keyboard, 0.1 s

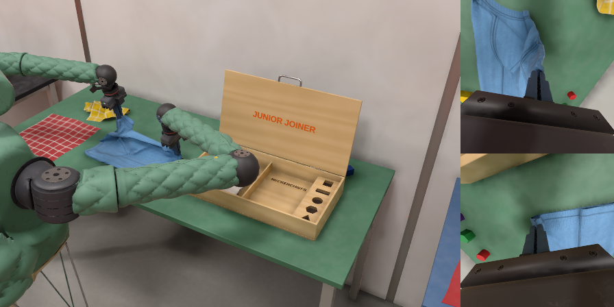R -226 1111 1649, 10 98 18, -48 21 -85, 2. L -486 1014 1795, 10 98 17, 48 -20 85, 3. Base. Camera 1172, 0 56 83, 100 0 0

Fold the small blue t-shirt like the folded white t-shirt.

R> a1 s1 i1 L> a3 f2 s3 i1 l1
